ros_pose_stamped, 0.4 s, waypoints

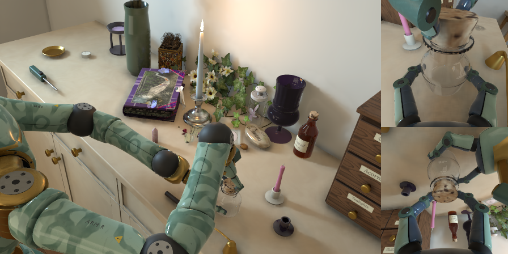R 460 -317 891, 37 -4 -93, 10 100 0, 28, tips 0 -19 96, 0 20 96. L 461 -315 831, 39 -87 -31, -91 -41 0, 53, tips 0 33 96, 0 -31 97. Camera -20 -656 1486, 56 56 -61, 73 -68 5
right_pose: {position: {x: 0.4602, y: -0.3169, z: 0.8911}, orientation: {x: 0.049, y: 0.980, z: -0.009, w: 0.191}}
right_gripper: {position: 0.0284}
right_thumb: {thumb_x: 0.0000, thumb_y: -0.0193, thumb_z: 0.0958}
right_index: {index_x: 0.0000, index_y: 0.0200, index_z: 0.0964}
left_pose: {position: {x: 0.4607, y: -0.3153, z: 0.8306}, orientation: {x: 0.678, y: -0.441, z: 0.493, w: 0.320}}
left_gripper: {position: 0.0535}
left_thumb: {thumb_x: 0.0000, thumb_y: 0.0333, thumb_z: 0.0961}
left_index: {index_x: 0.0000, index_y: -0.0311, index_z: 0.0966}

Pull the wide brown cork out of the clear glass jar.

right_pose: {position: {x: 0.4597, y: -0.3165, z: 0.8959}, orientation: {x: 0.049, y: 0.980, z: -0.008, w: 0.191}}
right_gripper: {position: 0.0137}
right_thumb: {thumb_x: 0.0000, thumb_y: 0.0123, thumb_z: 0.0768}
right_index: {index_x: 0.0000, index_y: -0.0215, index_z: 0.0651}
left_pose: {position: {x: 0.4604, y: -0.3152, z: 0.8299}, orientation: {x: 0.680, y: -0.440, z: 0.492, w: 0.320}}
left_gripper: {position: 0.0388}
left_thumb: {thumb_x: 0.0000, thumb_y: 0.0051, thumb_z: 0.0894}
left_index: {index_x: 0.0000, index_y: 0.0073, index_z: 0.0831}
